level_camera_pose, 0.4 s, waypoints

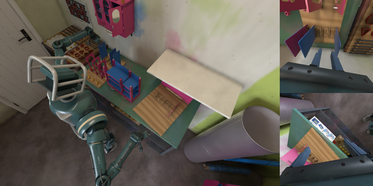R 70 1064 236, 32 91 27, -88 39 -27, 110. L -393 944 1150, 23 94 25, -70 -1 71, 30. Base. Camera 1234, 3 86 51, 100 -3 0
R517766309532591527412539473110 L402736538523594525430499571030 B500500500

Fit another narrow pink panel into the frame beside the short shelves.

L396743551520593531419498559030
